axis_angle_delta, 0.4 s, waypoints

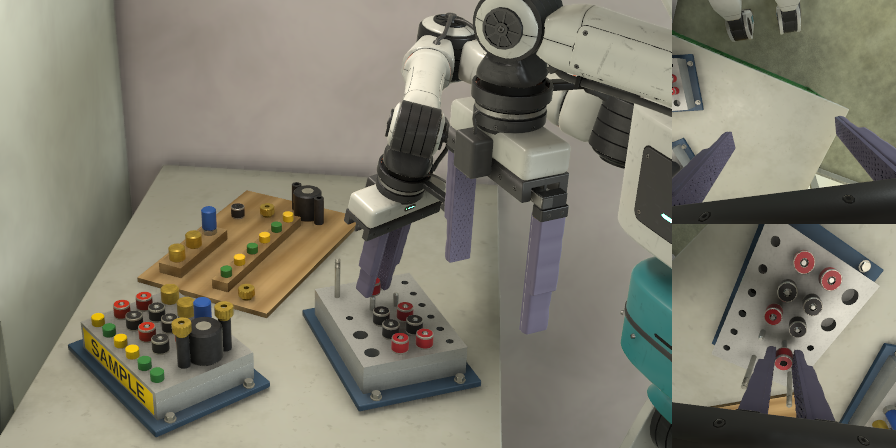R 363 -347 101, 7 -25 -97, 96 28 0, 21. L 437 57 344, 0 0 -100, 0 100 0, 128. Base. Camera 946 826 894, -36 -80 -47, -91 40 1

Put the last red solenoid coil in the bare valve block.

right position: -0.1 0.1 -0.5; gripper: 1.2
left position: 0.0 0.0 0.0
base: 0.0 0.0 0.0
